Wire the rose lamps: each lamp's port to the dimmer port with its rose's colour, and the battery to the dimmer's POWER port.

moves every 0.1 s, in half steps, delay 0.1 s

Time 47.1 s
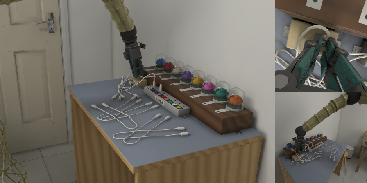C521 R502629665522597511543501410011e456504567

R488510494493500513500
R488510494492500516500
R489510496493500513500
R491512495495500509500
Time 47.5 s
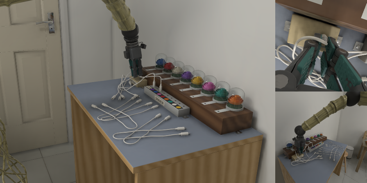C521 R501629665516598508543501410011e457507566

R492512496496500508500
R496510498
hold
hold
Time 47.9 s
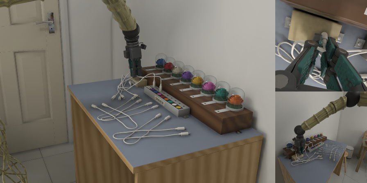C521 R500629664511599506543501410011e458508566

R503512500502500496500
R504516502504500492500
R507520502e501510502
R504524502e503518500
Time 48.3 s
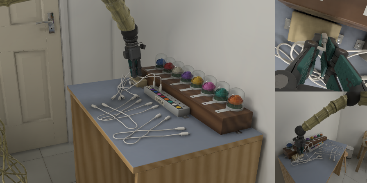C521 R500629664515599508543501410011e457507566

R502528499500500500500e502516503
R496532498499498498500e501514504
R497534500498500501500e502522506
R500534500
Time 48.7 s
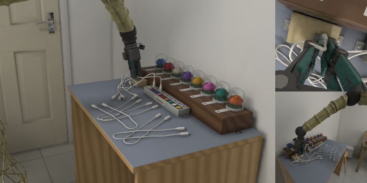C521 R500631664518598509543500410011e457506566

R503532500
hold
R503522500
hold
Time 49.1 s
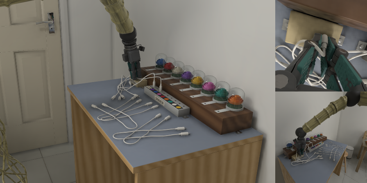C521 R500632664518598509543501410011e457507566

R503518500497498505500
R506506501493500513500
R508494504489500521500
R512490506487500528500
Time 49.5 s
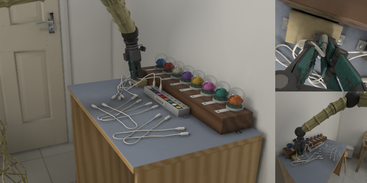C521 R500632664514599507543500410011e458509566

R511490507485500530500
R507498505488500524500
R502506503494500515500
R500506500497500505500
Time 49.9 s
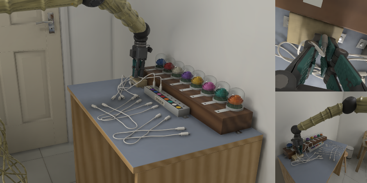C521 R502631665492600497543501410011e458521570

R496508498
R495510497
R493510495
R493512495
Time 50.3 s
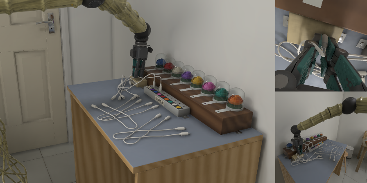C521 R502631665492600497543501410011e458522571

R492514496
R495516497
R496516498
R496518498
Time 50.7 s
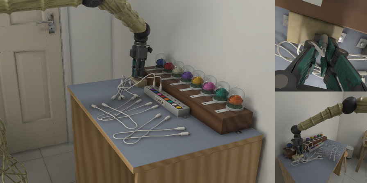C521 R502631665492600497543501410011e458521570

hold
hold
R499508498
R500500500e502510499
R499498498
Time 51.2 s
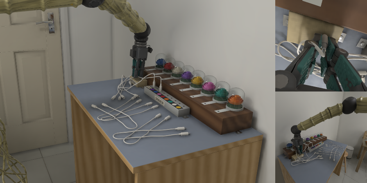C521 R502631665492600497543501410011e458522571

R496498498
R496502498
R497508500
R500510500
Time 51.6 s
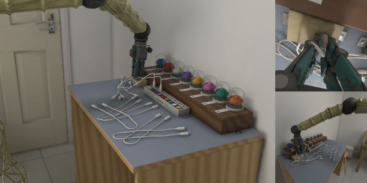C521 R502631665491599496543500410011e458522570

R499510498
R500514500
R500516500
hold
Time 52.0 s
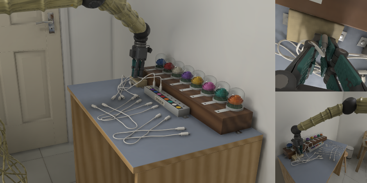C521 R501631665491600496543500410011e458522570

hold
R500506500498500504500
R500498500498500507500
R500496500496500508500
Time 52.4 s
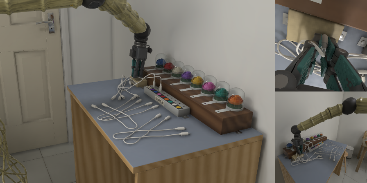C521 R501631665491599496543500410011e458522570

R498496501496500508500
R498502501
R500508500
R499508498
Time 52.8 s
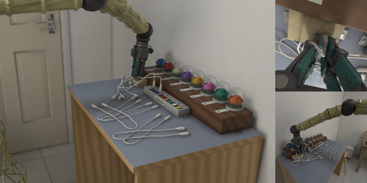C521 R501631665485599494543501410011e457525572

R496510498
R499512498
R498512501
hold
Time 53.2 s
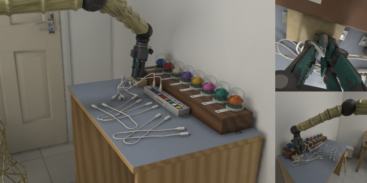C521 R501631665486599494543501410011e457525572

hold
R500514500500498503500
R500518500498498504500
R501520502498500504500
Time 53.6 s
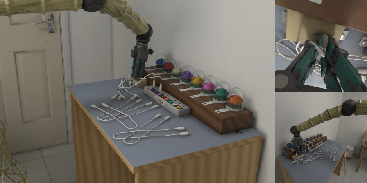C521 R501632665485599494543501410011e457526572

R501518502498500504500
R500518500
R500522500
hold
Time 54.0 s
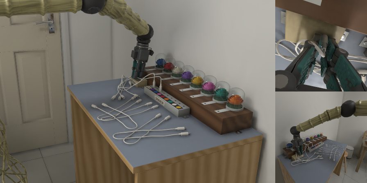C521 R502633665484598493543501410011e457528574

hold
R500514500
R500506500498500501511
R500504500
hold
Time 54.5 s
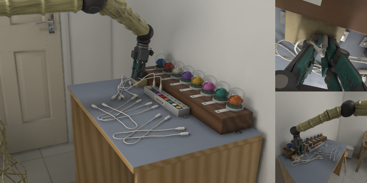C521 R502633665484598492543500410020e457527574

hold
R500502500502500499500
R497498500505500491500e508480478
R498494497511500479500
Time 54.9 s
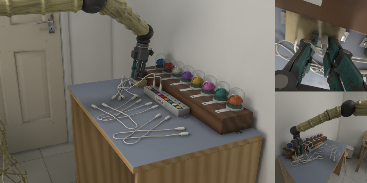C521 R502633665485599493543501410022e457527573

R496490498513500472500
R493488498513500472500
R494492499513500472500
R497498500513500475500e496450488
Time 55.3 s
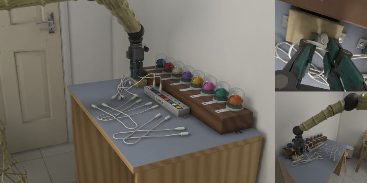C521 R501631664506600503543500410022e458515567

R497500500509500485500
hold
R500498500
R500500500500500500490
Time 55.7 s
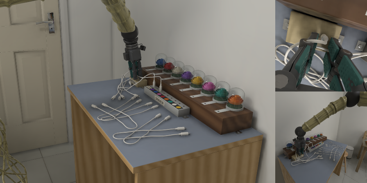C521 R500631664515599508543501410022e458508566

R500498500500500500490
R500498500500500500490
R500500500500500500488
hold
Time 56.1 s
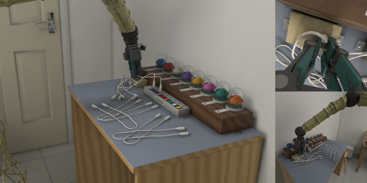C521 R500631664515599508543501410012e458508566

hold
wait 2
R494504499500500497500
R490508497
R490512497500500497500
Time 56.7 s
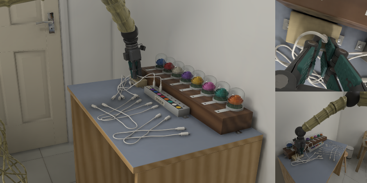C521 R500631664516598508543501410011e457507566

R490516497500500497500
R497516500498500504500
R501518502495500509500
R500522500
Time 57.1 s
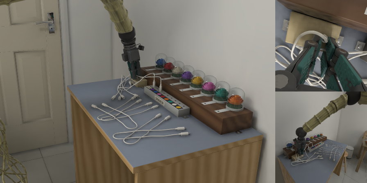C521 R500631664519598509543500410011e457505567

R496526498
R494528499500498503500
hold
hold
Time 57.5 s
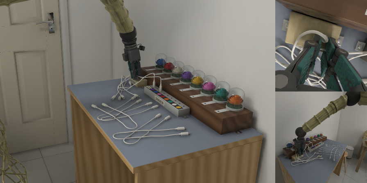C521 R500632664519598509543500410011e457506567

R494522499497500505500
R494520499
R494508499
R497496500496500508500
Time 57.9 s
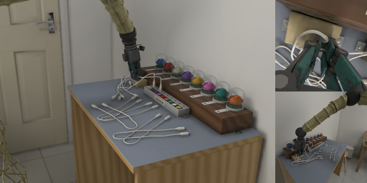C521 R500632664519598509543500410011e457506567

R497494500
hold
hold
R496496501500500500511
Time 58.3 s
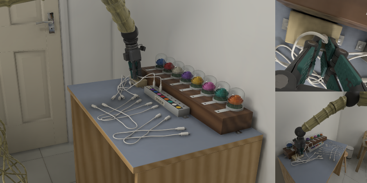C521 R500632664515599507543500410011e457507567

hold
hold
hold
R499494498
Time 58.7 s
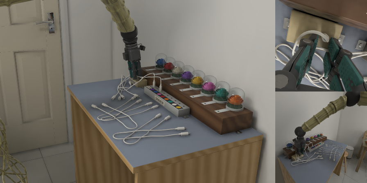C521 R500631664515599507543500410022e457507567

R495484497
R487470493e500476487
R476458488e498462481
R473454488498506504500e495458484
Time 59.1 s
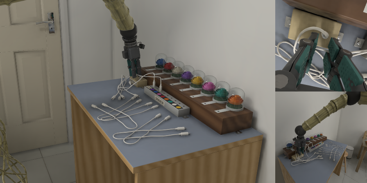C521 R498628663515599507543500410022e457504565

R474462493496516511500e495474491
R475468497494532518500e499494498
R477472500492548529500
R479470499493558536497
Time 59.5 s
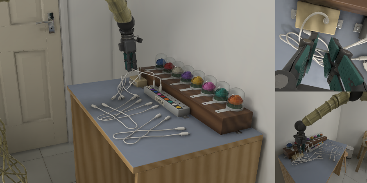C521 R493620661511599505535501406022e456498563

R479474496495562539500
R483486495501562540500e519536470
R491504492505562539500e527550453
R503520490511562537500e531558445
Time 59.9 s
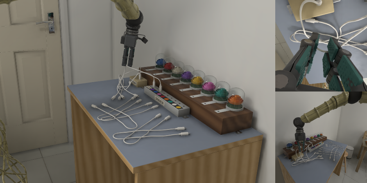C521 R488614661482598503486500401019e458502560

R511528494516564536500e530562438
R515530496520562535500e528562425
R515534496525562532500e527562418
R514534492527562527500e523558403
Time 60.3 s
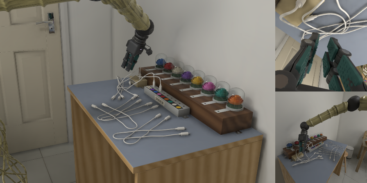C521 R490619660462589526442500418019e464515547

R511534491527558522500e519560401
R509534493525548516500e513556416
R506536495519534511500
R503534498512520506500
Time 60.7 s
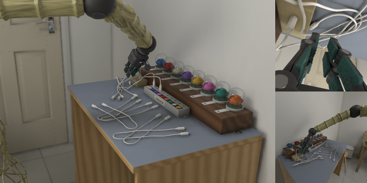C521 R492626658466574558414500449019e468527529

R499532498
R499522498
R498514501
R498516501
